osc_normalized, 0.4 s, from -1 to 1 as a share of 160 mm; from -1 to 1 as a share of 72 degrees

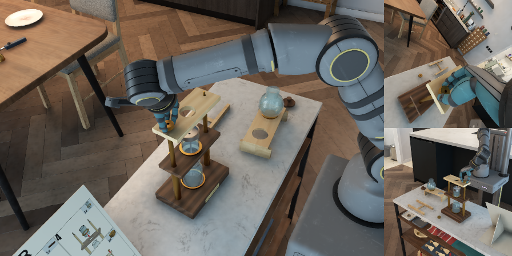R 494 131 304, 1 2 -100, 26 -96 -1, 16, tips 13 23 104, 18 51 105, 4 52 105. Base. Camera 117 589 843, 41 -60 -69, -85 -52 -5

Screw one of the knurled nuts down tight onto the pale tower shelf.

[-0.004, -0.003, 0.000, 0.000, -0.003, -0.245, 0.97, 0.000, 0.000, 0.000, 0.000, 0.006, 0.004, 0.000, 0.000, 0.000, 0.000, 0.000, 0.000]
